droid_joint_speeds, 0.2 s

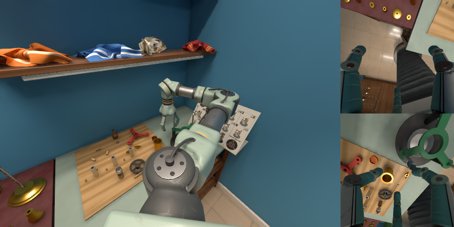R joints 86 125 -85 103 -124 112 -8, 107 -667 184, -1 0 -100, -64 77 0, 73, tips 0 -44 147, 39 22 147, -39 22 147. L joints 110 9 -88 89 -109 117 -47, 452 -29 325, 0 0 -100, 0 -100 0, 142, tips 0 82 147, 71 -41 147, -71 -41 147. Torso joints 375. Base. Head -84 32. Camera 33 -93 631, 9 -84 -53, -99 -10 0

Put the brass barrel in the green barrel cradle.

[0.40, -0.27, -0.64, 0.27, -0.13, -0.32, 0.70, 0.48, 0.000, 0.000, 0.000, 0.000, 0.000, 0.000, 0.000, 0.000, 0.000, -0.02, 0.01, 0.00, 0.03, -0.01, -0.02, 0.03, 0.00, 0.000, 0.000, 0.000, 0.000, 0.000, 0.000, 0.000, 0.000, 0.000, 0.013, 0.000, 0.000, 0.00, 0.00, 0.00]
